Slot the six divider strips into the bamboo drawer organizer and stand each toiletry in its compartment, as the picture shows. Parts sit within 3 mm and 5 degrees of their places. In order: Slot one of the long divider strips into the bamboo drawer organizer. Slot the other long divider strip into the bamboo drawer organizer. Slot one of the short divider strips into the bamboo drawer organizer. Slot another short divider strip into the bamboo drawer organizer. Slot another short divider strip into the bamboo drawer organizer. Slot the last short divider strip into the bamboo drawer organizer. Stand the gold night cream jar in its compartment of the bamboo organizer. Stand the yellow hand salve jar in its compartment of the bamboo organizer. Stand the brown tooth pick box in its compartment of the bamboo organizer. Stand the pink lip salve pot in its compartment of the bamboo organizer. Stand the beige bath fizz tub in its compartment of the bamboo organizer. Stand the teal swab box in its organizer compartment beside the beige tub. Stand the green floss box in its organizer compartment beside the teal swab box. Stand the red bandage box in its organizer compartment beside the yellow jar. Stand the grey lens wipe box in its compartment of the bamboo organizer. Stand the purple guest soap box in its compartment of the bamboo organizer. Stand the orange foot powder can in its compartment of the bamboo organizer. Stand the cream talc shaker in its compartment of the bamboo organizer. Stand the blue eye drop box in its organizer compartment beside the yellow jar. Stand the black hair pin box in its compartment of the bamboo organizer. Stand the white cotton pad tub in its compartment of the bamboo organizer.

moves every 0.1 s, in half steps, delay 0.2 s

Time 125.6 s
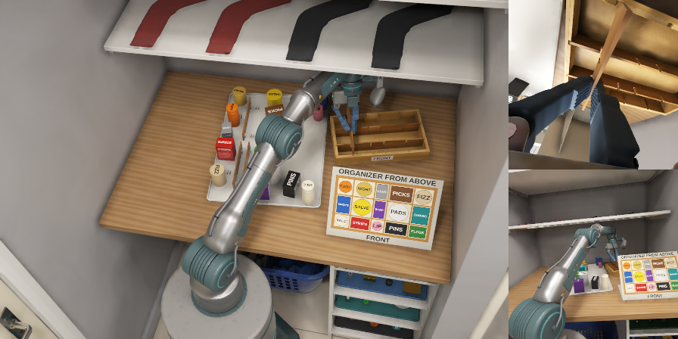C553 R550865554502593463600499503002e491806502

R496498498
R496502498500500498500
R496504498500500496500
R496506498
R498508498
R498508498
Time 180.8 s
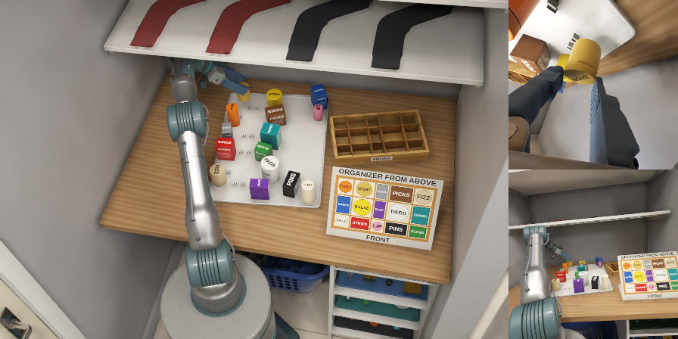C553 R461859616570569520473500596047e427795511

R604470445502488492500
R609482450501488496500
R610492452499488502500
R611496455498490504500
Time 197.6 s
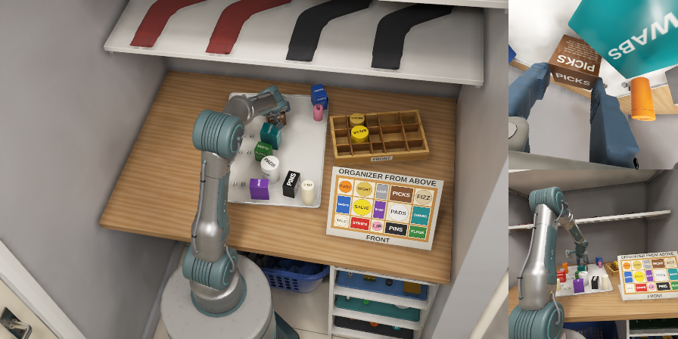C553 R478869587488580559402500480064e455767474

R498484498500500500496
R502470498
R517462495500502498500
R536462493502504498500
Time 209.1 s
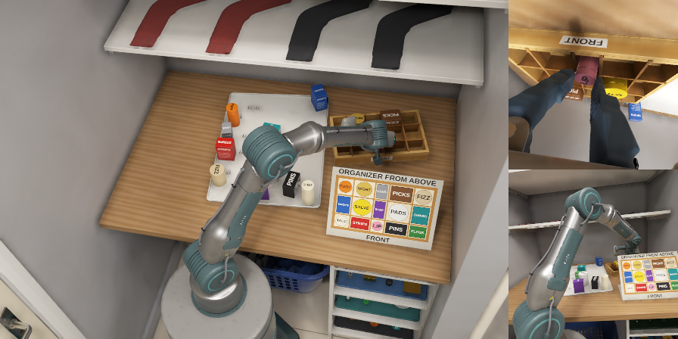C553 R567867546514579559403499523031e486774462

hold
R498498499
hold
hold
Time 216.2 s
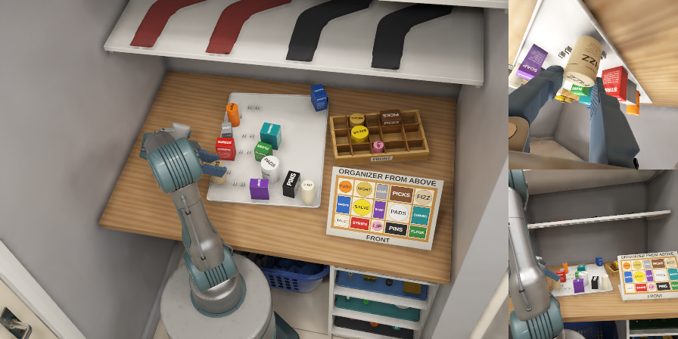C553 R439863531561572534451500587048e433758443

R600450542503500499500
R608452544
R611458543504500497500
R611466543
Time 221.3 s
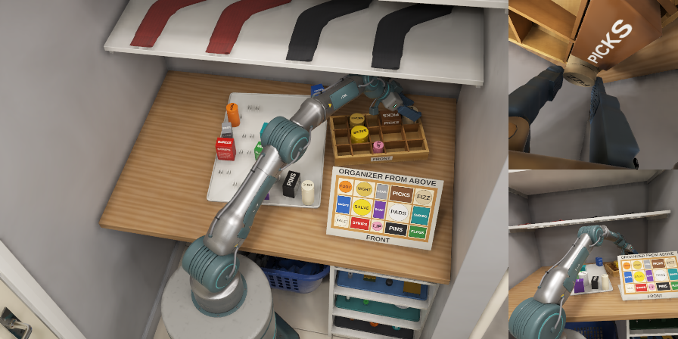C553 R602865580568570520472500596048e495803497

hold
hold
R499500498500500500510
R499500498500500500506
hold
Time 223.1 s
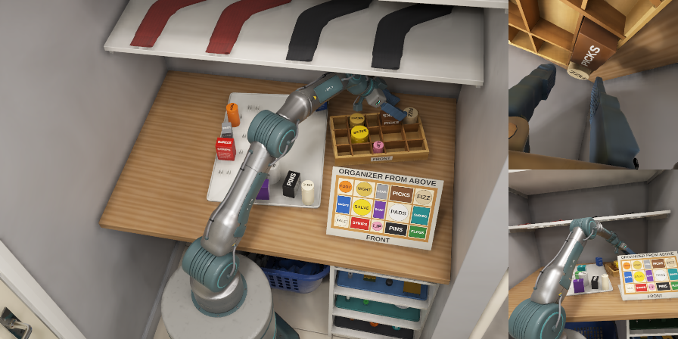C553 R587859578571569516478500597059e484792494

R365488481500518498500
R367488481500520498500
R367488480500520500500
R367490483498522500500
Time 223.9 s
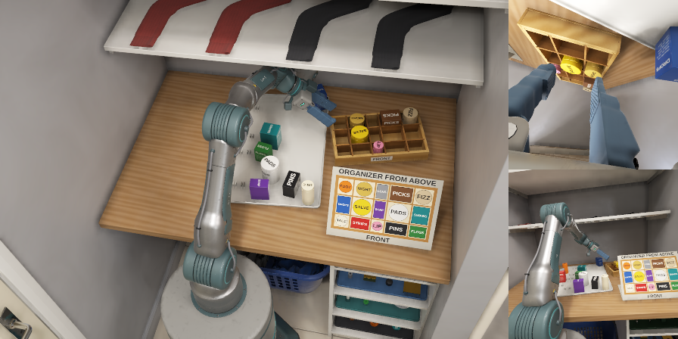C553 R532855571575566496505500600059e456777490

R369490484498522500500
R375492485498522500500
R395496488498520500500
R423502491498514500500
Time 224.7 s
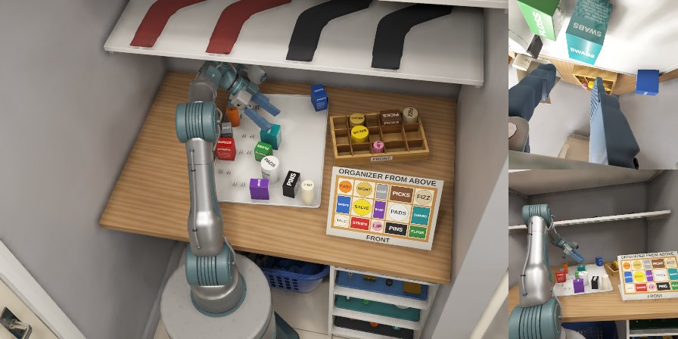C553 R488853566573564478529499596059e439776493

hold
hold
hold
hold
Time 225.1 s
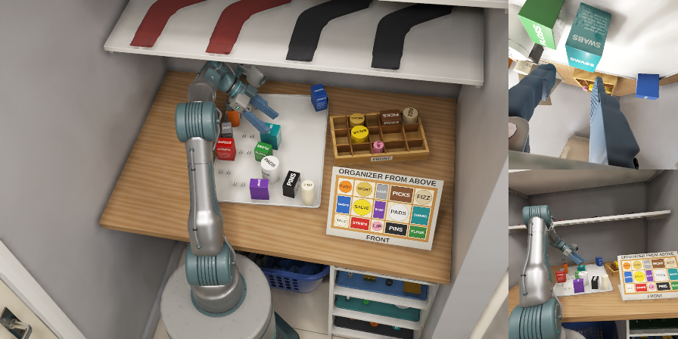C553 R487856566573564477530500595059e439777494

hold
R504498499
hold
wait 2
R501510497
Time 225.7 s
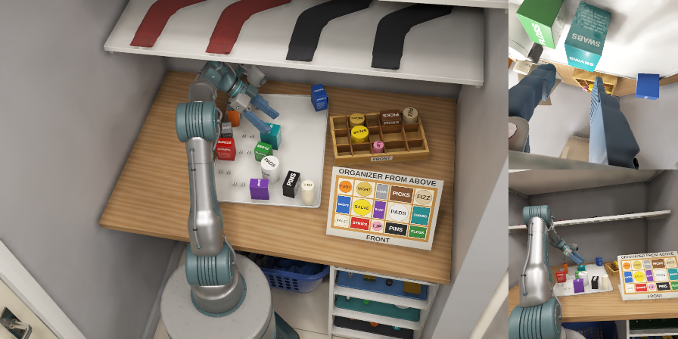C553 R488856566573564477530500595059e439777494

R501520497
R501530497
R499532498
R499524496
R498514494500500500486
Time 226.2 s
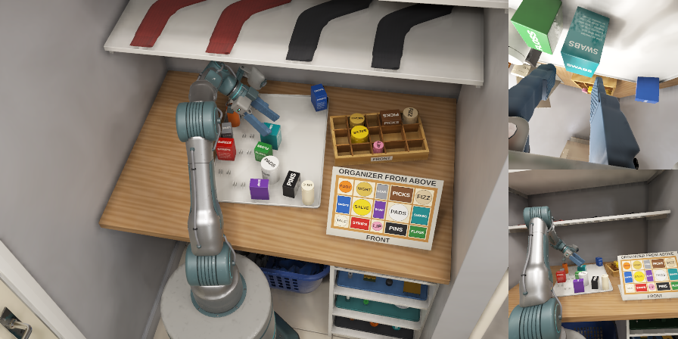C553 R488860566573564477530500595059e439778495

hold
R501500496
hold
R501496496
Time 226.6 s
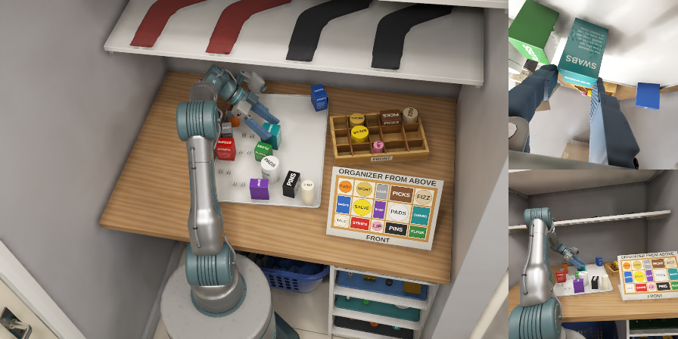C553 R488864566573564477530500595048e439779496

R501482497500500500496
R503470497
R516466497501494502500
R533470498501484502500
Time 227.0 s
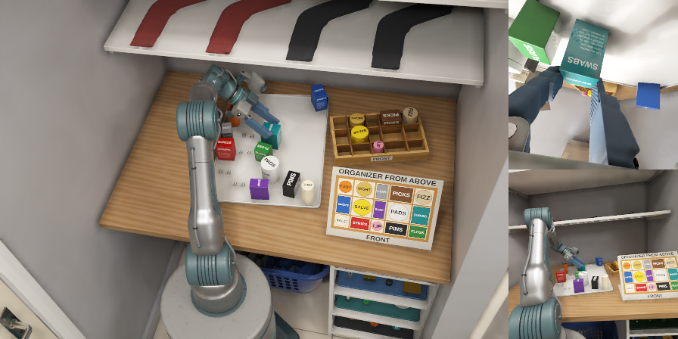C553 R488863566573564477530500595047e439779496

R562472497501472502500
R585470495500460502500
R607466494501450504500
R620464494500444504500
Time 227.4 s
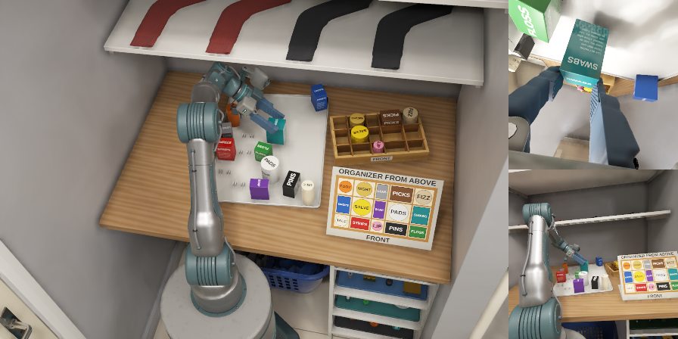C553 R494857566575565485520500598047e441775490

R626466493500442504500
R623468492500442504500
R612472491497444505500
R602478491496450505500
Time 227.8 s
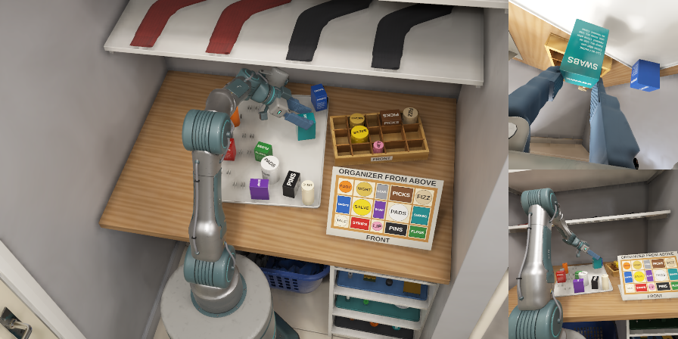C553 R518851565573567513482501598047e449766474

R584484493498458504500
R570488494499466502500
R557490494499472502500
R548492496499476502500
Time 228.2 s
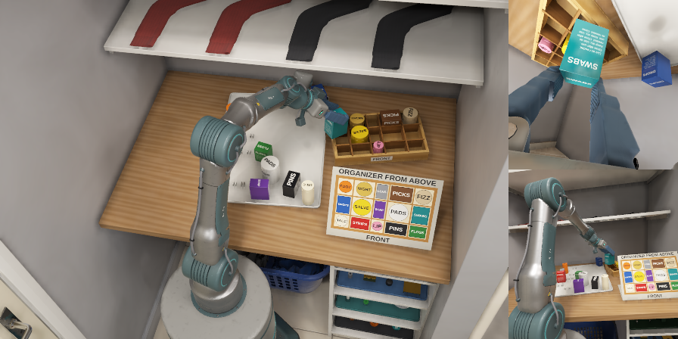C553 R539847563562570536448501586047e456764464

R542494495500478500500
R539494494498480499500
R537496493499480499500
R534498495500480500500
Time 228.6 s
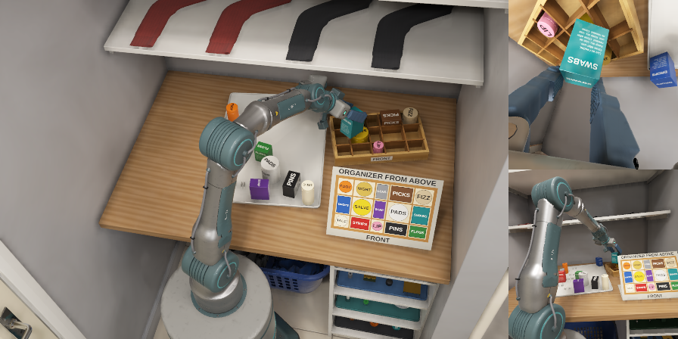C553 R550846562553571546434501575047e462765463

R534498496500480500500
R535498494500480500500
R539498494502480499500
R542500493502476499500
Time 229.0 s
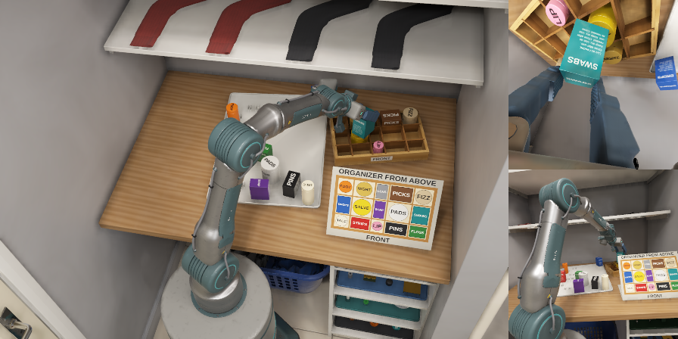C553 R558846561546571553424502565047e467766463

R550500495502472499500
R560502493503466498500
R575504490505458497500
R584506491505452497500
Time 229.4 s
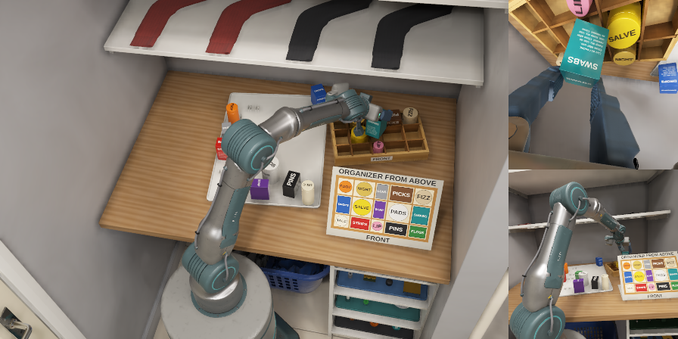C553 R568846560537571560414501551047e475769464

R584508496507452497500
R573510502508456498500
R556508505510462500500
R543508507508470501500
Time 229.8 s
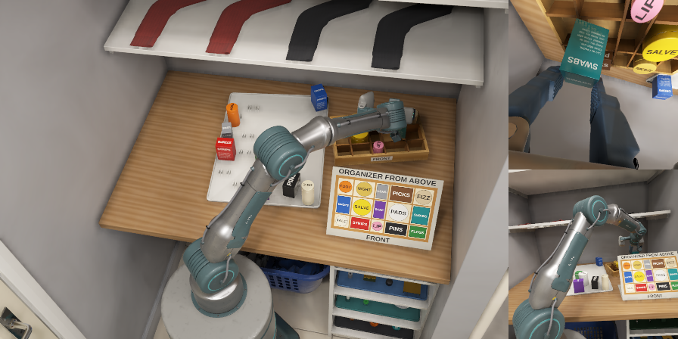C553 R585848559516568571402501521047e495781466

R524508504506480500500
R510510502
R498504500502498498500
hold
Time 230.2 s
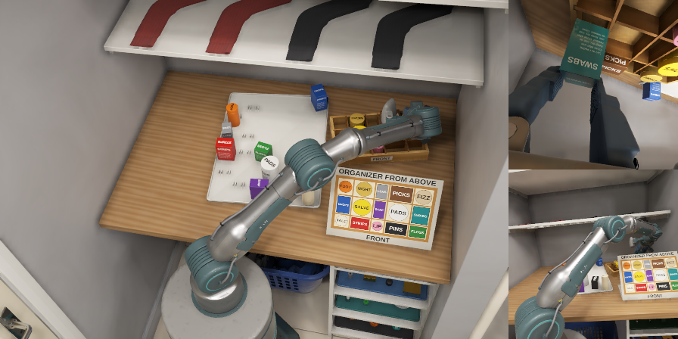C553 R595851560499565576400500499047e511798469

hold
hold
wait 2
R494496500
hold
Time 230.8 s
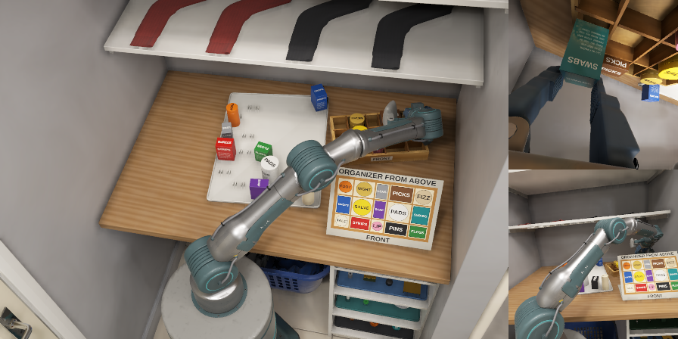C553 R595852560499564577400501498047e511798469

hold
hold
R498504496502500502500
R498510496504498504500
R498520496
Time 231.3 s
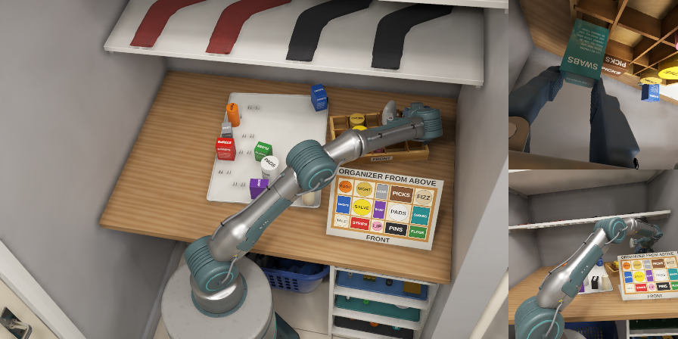C553 R595852561499564577400501498047e511798469

R498524498502500502500
R496528498
R496530498
R498526498
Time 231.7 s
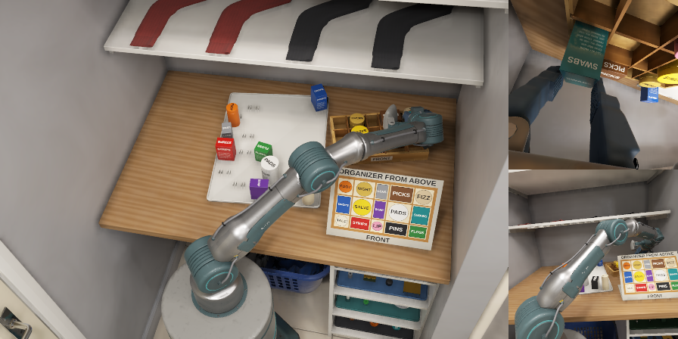C553 R595856560497563578400499497047e513800469

R498520498
R498512498
R496506498
R496502498
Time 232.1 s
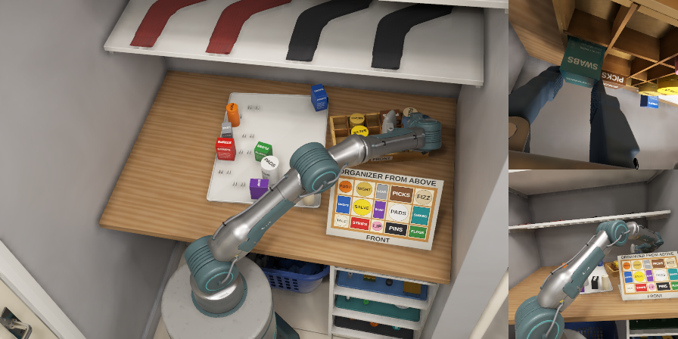C553 R595862560497563578400498497047e513801469

hold
hold
R498496498500500500500
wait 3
R498496498500500500510
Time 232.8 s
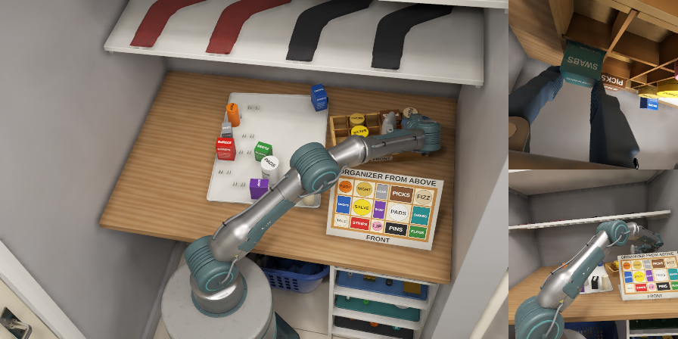C553 R595863560497563578400499497047e514801470

R498496498500500500506
hold
hold
R496496500
R494494500
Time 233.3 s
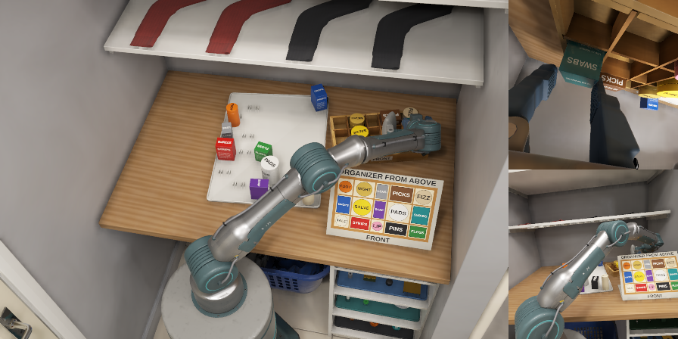C553 R595863560497563578400499497057e514801469

R492488500
R494474498
R490466498498500500506
R478470496496502500500
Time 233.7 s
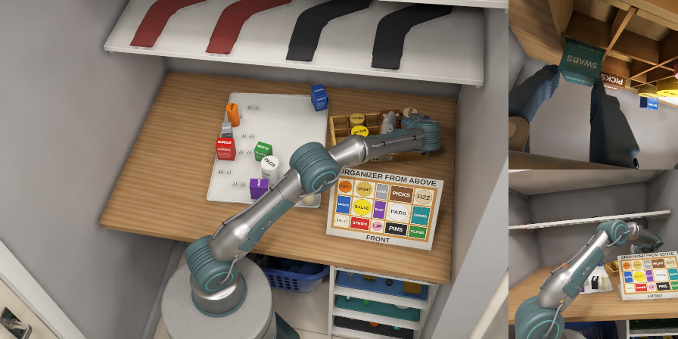C553 R595863560497563578400499497053e513800469

R458480495494504500500
R428488492490508498500
R404492490484510499500
R381492488482512501500
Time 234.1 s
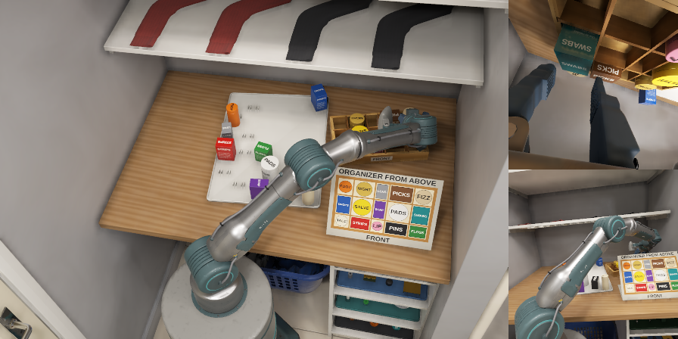C553 R591858560498565576400498499059e509795469

R373496487482514501500
R368498485484514501500
R368498486486512501500
R369498487486512502500
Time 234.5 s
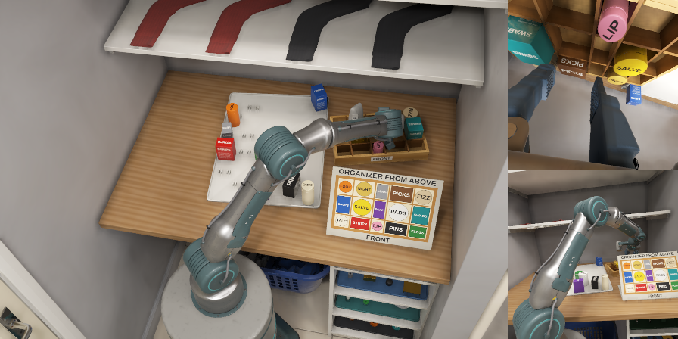C553 R568857558505572569400499508059e490777466

R369498488486512502500
R368498486488512502500
R367498487488512502500
R368498487488512503500
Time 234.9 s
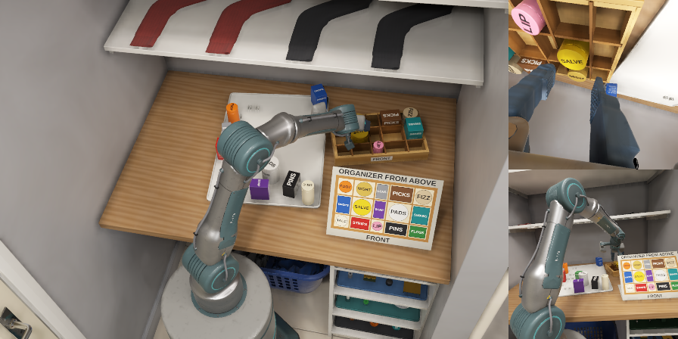C553 R541857556511579561402500518059e469766460

R370498487489512505500
R373498487489512505500
R374498488487512506500
R375500488485512507500
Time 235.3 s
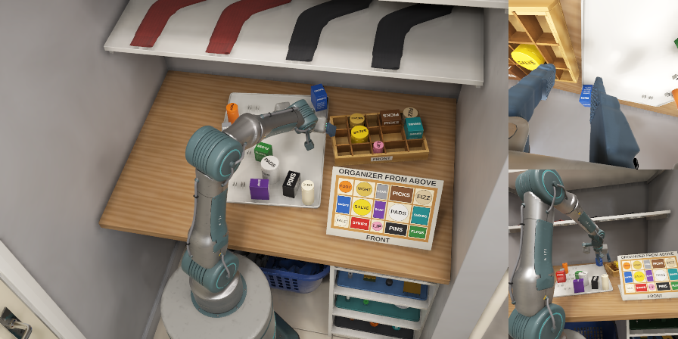C553 R514857553515583554404500527059e453760452

R378502488485512507500
R383502487485512505500
R394504487485512506500
R418504490488510507500
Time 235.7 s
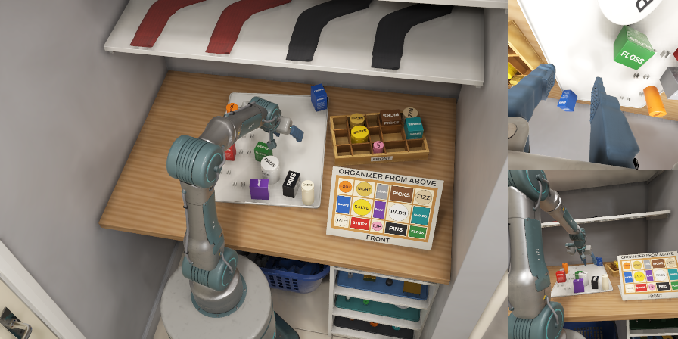C553 R488858551517588544407500536059e443758445

R448510494490506506500
R477518497
R493522499
hold
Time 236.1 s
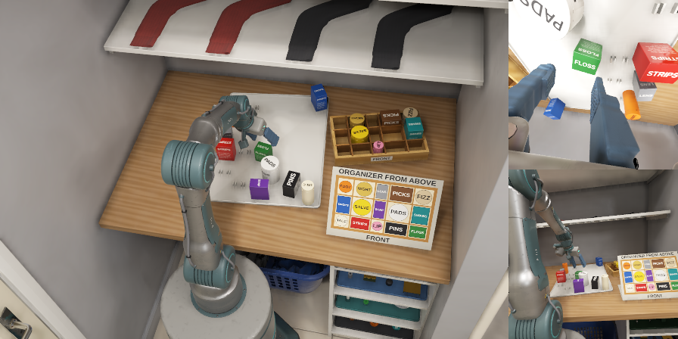C553 R471859549517592535409501542059e441758444

hold
hold
R499498498
R499502498
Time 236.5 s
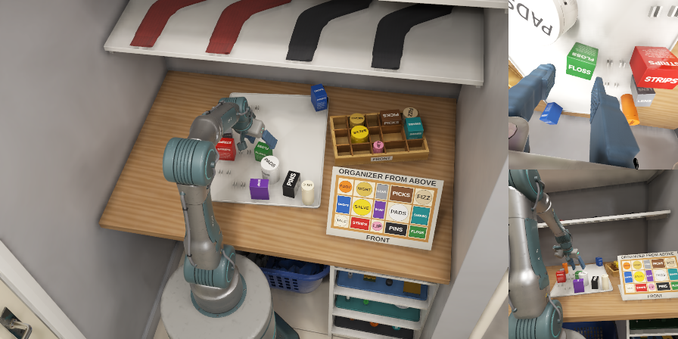C553 R470862549516593534409500542059e441758445

R499512498
R501522497
R501532497
R501530497
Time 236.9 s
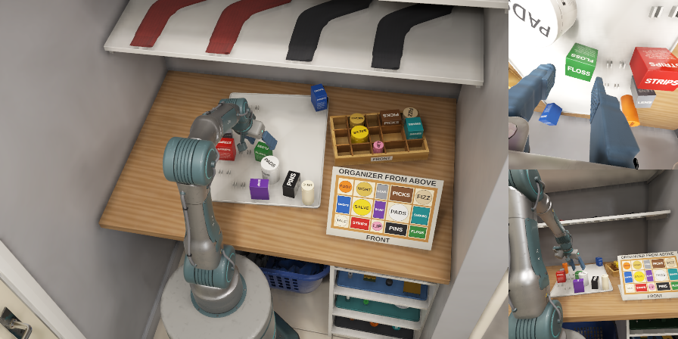C553 R470864549516593534409500542059e441758446

R503522497
R503510497500500500485
hold
hold
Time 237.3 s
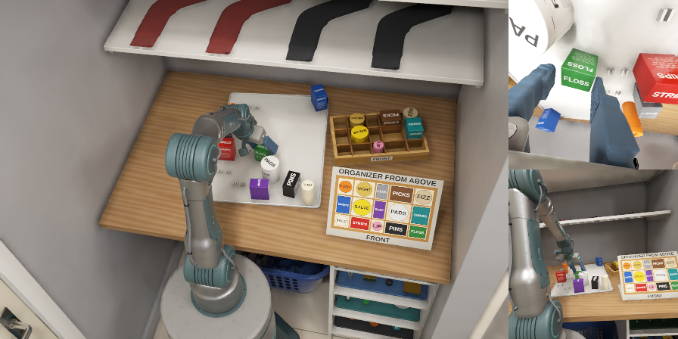C553 R470870549516593534409500542059e442758449

R501498497
R501492497
R501478497
R506468499500498500496
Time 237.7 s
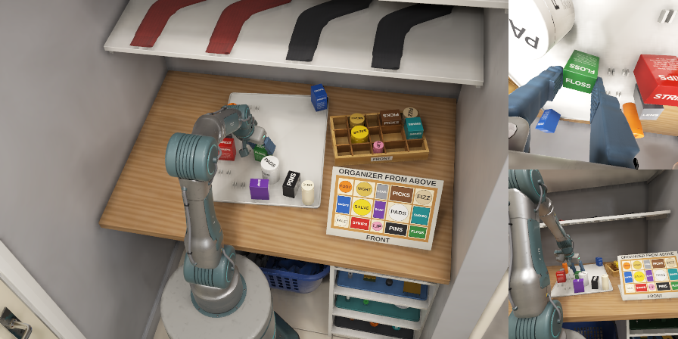C553 R470870549516593534409500542047e442759449

R523470498
R549476497500494500500
R583476496500492500500
R610476492500490500500
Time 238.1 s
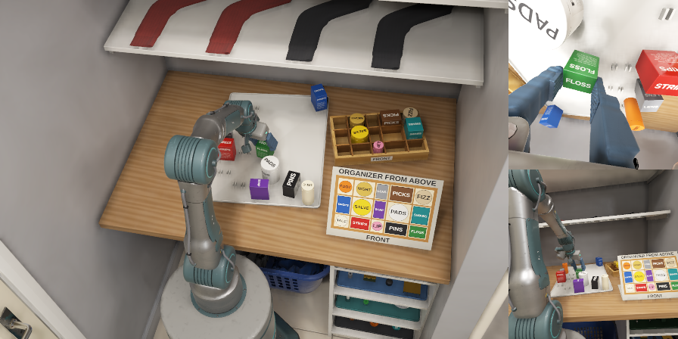C553 R474865549515593534409500541047e442758447

R625474489502488499500
R631474489501488497500
R631476486500488496500
R632478484501490496500
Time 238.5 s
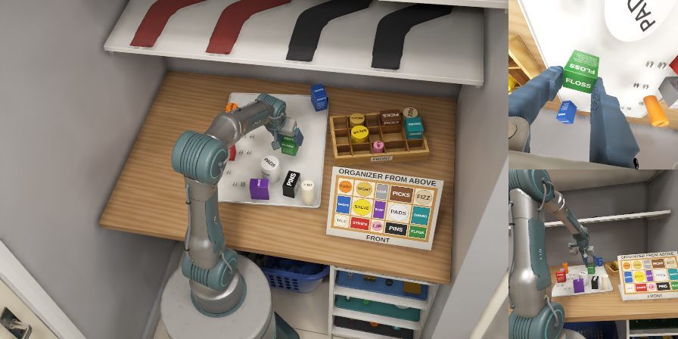C553 R497860547512593536406499533047e447759449

R633478483503490495500
R632480482503488495500
R632482481501488496500
R631482481501490498500
